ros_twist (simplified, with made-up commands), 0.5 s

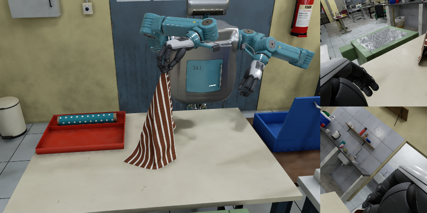R 628 -264 363, 20 -48 -86, 32 -79 52, 0, tips 14 41 125, 21 49 125, 5 51 125. L 496 80 208, -6 -46 -89, -99 14 -1, 44, tips 15 -17 124, 21 -77 125, 4 -77 125. Base. Camera 1532 -347 685, -89 6 -46, 8 100 -2

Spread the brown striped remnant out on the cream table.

right_twist: {linear: {x: -0.091, y: 0.163, z: 0.126}, angular: {x: 0.10, y: 0.06, z: -0.01}}
right_gripper: {position: 0.000}
right_thumb: {thumb_x: 0.000, thumb_y: 0.000, thumb_z: 0.000}
right_index: {index_x: 0.000, index_y: 0.000, index_z: 0.000}
right_middle: {middle_x: 0.000, middle_y: 0.000, middle_z: 0.000}
left_twist: {linear: {x: 0.045, y: -0.078, z: 0.041}, angular: {x: -0.35, y: 0.05, z: 0.18}}
left_gripper: {position: 0.044}
left_thumb: {thumb_x: 0.000, thumb_y: 0.000, thumb_z: 0.000}
left_index: {index_x: 0.000, index_y: 0.000, index_z: 0.000}
left_middle: {middle_x: 0.000, middle_y: 0.000, middle_z: 0.000}
cmd_vel: {linear: {x: 0.000, y: 0.000}, angular: {z: 0.000}}
